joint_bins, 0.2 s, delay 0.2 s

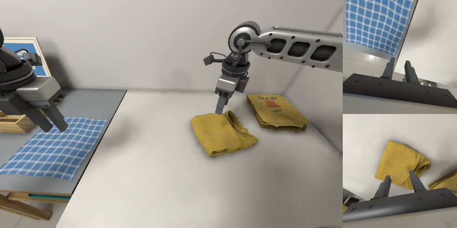R joints 101 57 -96 105 -84 92 4, 435 -262 936, 0 0 -100, 70 -72 0, 50. L joints 114 53 -103 112 -74 91 47, 400 219 981, 0 0 -100, -18 -98 0, 28. Torso joints 351. Base. Head -12 43. Camera 121 -17 1229, 72 -15 -68, -21 -98 0

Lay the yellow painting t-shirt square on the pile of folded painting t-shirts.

128 135 128 132 127 129 129 115 127 126 128 126 128 128 128 64 128 128 128 131 128 128
